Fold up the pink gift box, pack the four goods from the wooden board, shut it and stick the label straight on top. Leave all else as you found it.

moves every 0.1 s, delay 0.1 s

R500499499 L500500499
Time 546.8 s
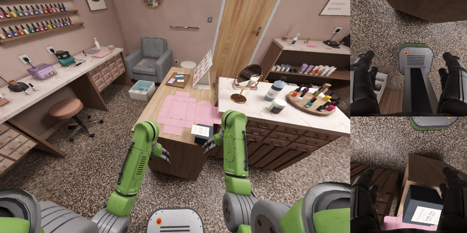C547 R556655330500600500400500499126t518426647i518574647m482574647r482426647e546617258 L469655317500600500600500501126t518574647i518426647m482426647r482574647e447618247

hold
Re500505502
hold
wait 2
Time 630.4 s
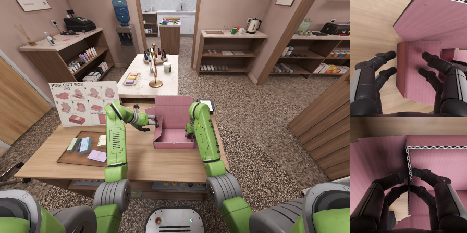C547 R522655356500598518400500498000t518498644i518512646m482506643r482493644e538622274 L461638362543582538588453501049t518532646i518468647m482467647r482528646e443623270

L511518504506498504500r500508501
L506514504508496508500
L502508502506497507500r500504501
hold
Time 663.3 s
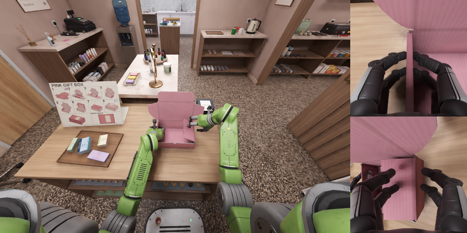C547 R524641363459581542588547496048t518468646i518532646m482532647r482471646e546625269 L467657368501564577600505495006t519513646i518491645m482493646r482514644e447639249

R494515505508504491500r500494501
R498509503506503493500
hold
Rr500501500
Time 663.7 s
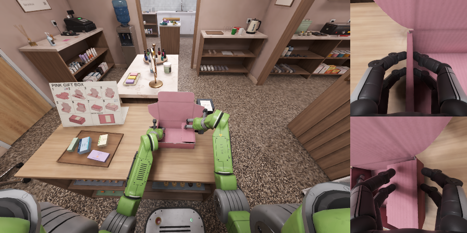C547 R522646365468580550592539496048t518468646i518532646m482532647r482464647e544630265 L467657368501564577600505495006t519513646i518491645m482493646r482514644e447639249

hold
Rr500503500
R500501501501500499500t501502500i500498500m500498500
R500505503502501494500t501505500i500495500m500495500r500506499
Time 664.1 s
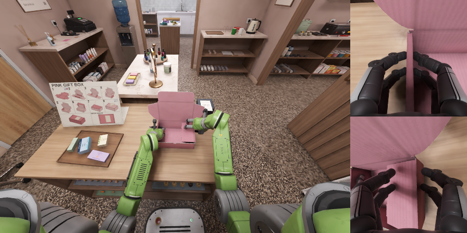C547 R522646365468580550592539496048t518468646i518532646m482532647r482464647e544630265 L467657368501564577600505495006t519513646i518491645m482493646r482514644e447639249

R499511505503501488500
R499514504503501486500t500505500i500495500m500495500r500501499
R500515501502501486500t500505500i500495500m500501500r500499500e495511498 Le498503491
R500516500502501487500i500495500m500501500
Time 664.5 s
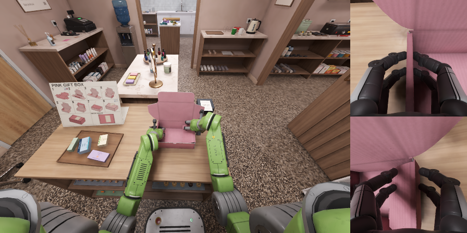C547 R522650366482583553597524496037t519474646i518527646m482527647r482466646e542630264 L467657368501564577600505495006t519513646i518491645m482493646r482514644e447639249

R500515500502501487500t500504500i500495500m500502500
R500513500501501486500t500504500i500495500r500501500
R501512500500500487500t500504500i500495500r500501500
R502508500499500491500t500499500i500495500
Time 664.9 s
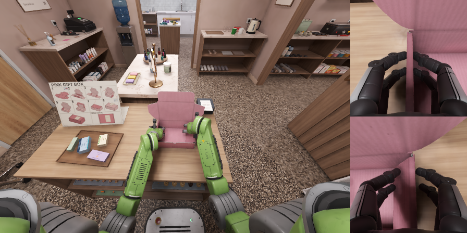C547 R523655366499583555600505495026t519478646i518521646m482529647r482464646e540633263 L467656368501564577600505495006t519513646i518491645m482493646r482514644e447638249

R503505500i500495500
R504503501t499504499i500496499m500495499r500505500
R504503500t499515496i500486495m500482495r500518497
R504502500t500522492i500475487m500471489r500530491
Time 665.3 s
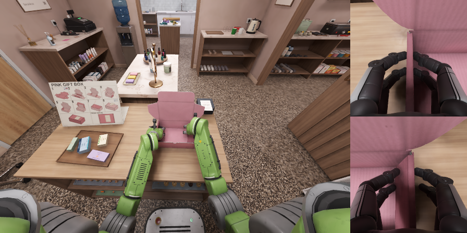C547 R524656366503584555600499495022t519478646i518516646m482527646r482467646e540633263 L467656368501564577600505495006t519513646i518491645m482493646r482514644e447638249

Rt500522490i500472485m500472488r500530489
R503500501t500519491m500483493r500522492
R502499501
Rt500511496i500482492m500494498r500507498
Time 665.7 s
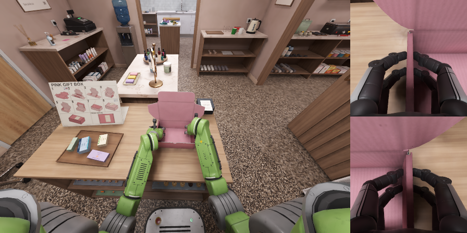C547 R525657366503584555600499495006t519487643i518510643m482510641r482484643e540633263 L467656368501564577600505495006t519513646i518491645m482493646r482515644e447638249

R498498500m500496499r500502500
Rt500510496i500483491m500493497r500506498
R498498500t500512494i500480488m500489495r500510495
hold
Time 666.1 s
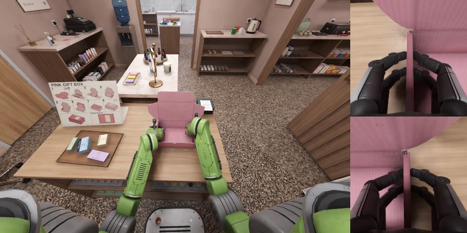C547 R525657366503584554600499495004t519488644i518508643m482509641r482488642e540633263 L467656367501564577600505494006t519513646i518491645m482493646r482515644e447638248

Ri500480489
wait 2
R499499499507499497500t500510496i500484492m500492497r500507497
R499499497514499495500t500507498i500488495m500496499r500502499
R499499496516499495500t500505498i500491496m500500501r500499500
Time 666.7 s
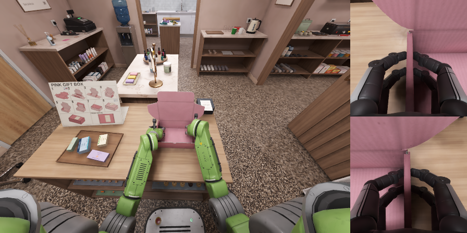C547 R526657366506580560600497495004t519488644i518509644m482508641r482488641e540634261 L467656367501564577600505494006t519513646i518491645m482493646r482515644e447638248

R498499496516499497500t500503499i500491496m500503502r500498501
R498502496515499498500t500502499i500492496m500504501r500497501
R498506497513499499500t500501499i500493496
R498510498509499500500t500506499i500486495m500495499r500502501
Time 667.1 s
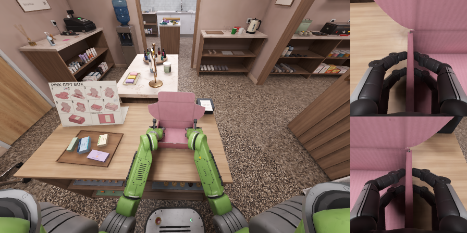C547 R525657365508565575600493495006t519488644i518511645m482512643r482485642e542639250 L467656367502564577600505494006t519513646i518492645m482493646r482515644e447638248

R498516497i500487496m500495499r500502501 L499511500
R498521498t500507499
R499525498i500487495
R499525498t500505498m500498500r500499500
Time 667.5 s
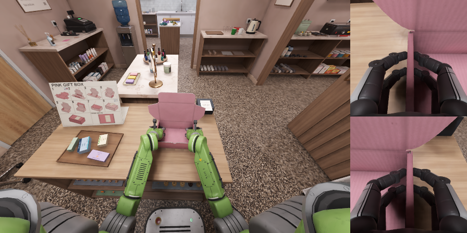C547 R525657366507564577600494496005t519491645i518512646m482510643r482486643e543639249 L467657368502564577600505494006t519514646i518492645m482493646r482515644e447638249

Rt500504498i500487495
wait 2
R500523498t500502499i500493498m500498499 L499510500t500497499i500503499m500505498r500498500
R500521498t500500501i500499500m500499500 L499509500t500499500i500501500m500501500r500499500
R500518499t500499500i500501500m500501500r500499500 L499508500t500501500i500499500m500499500r500501500
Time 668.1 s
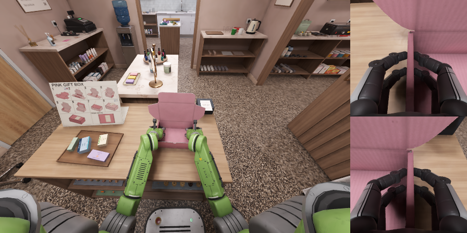C547 R525657366507565576600494496005t519491644i518513646m482511643r482485643e543639249 L467656368502564577600505494006t519514646i518492645m482493646r482515644e447638250

R500514499t500498500i500501500m500502500r500498500 L500506500t500502500i500498500m500498500r500502500
R501509499t500497500i500501500m500502500r500497501 L500503500t500502500i500497500m500498500r500502500
R501503499t500497500i500501499m500502500r500497500 L500500499t500503500i500497500m500497500r500503500
R501495498t500488501i500510500m500510502r500489502 L500492497t500508500i500488501m500487500r500510501
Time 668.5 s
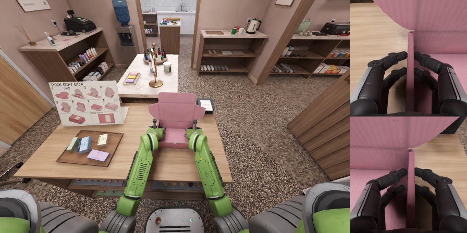C547 R525657365506566575600494497010t519489645i518515647m482514644r482484643e543639248 L467656367501564577600505494010t519516647i518490645m482491646r482517645e447638249

R500485497t500482501i500516500m500517502r500482502 L500482495t500513500i500483501m500480500r500516501
R500470494t499481501i500517500m500519502r500481502 L500468493t500517500i500479501m500477501r500520502
R500460491503501500500i500511500m500512501r500488502 L499460491t500518500i500479500m500478500r500521501
R500458489501502503500t500494501r500495501 L495459490500499500500t500516500i500480500m500481500r500519500
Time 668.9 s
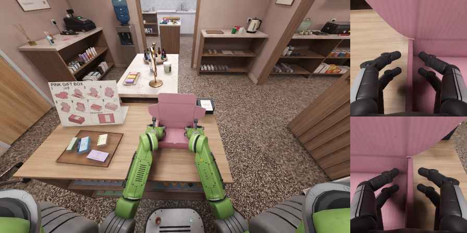C547 R525650363508562578600493496041t519472646i518529646m482528646r482468645e544638246 L467648365501562578600505495039t519529647i518474647m482474646r482532646e447637247

R502459488499505506500r500500501 L488463491498498499500m500487500r500512500
R508466486497511513500m500501500r500502500 L475475492495497498500r500505500
R512474485495516521500i500501500 L463487493493497497500r500499500
R516482483493522527500 L455496494491496497500r500497500
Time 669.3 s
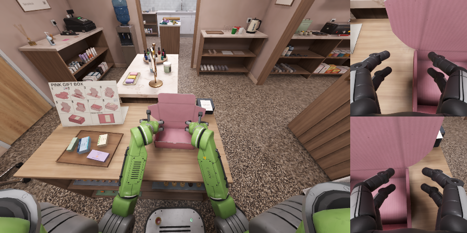C547 R527633358507564577599504487052t519466647i518534646m482533646r482464647e543634249 L462634362500564577600503497074t519545647i518455647m482456647r482549647e447633249

R519487482491526530500 L450502494490495496500r500497500
R520490481490529530500 L448504494490495496500
R521490481490531529500 L448503494491495497500
R521489481490532528500 L449503494491494497500
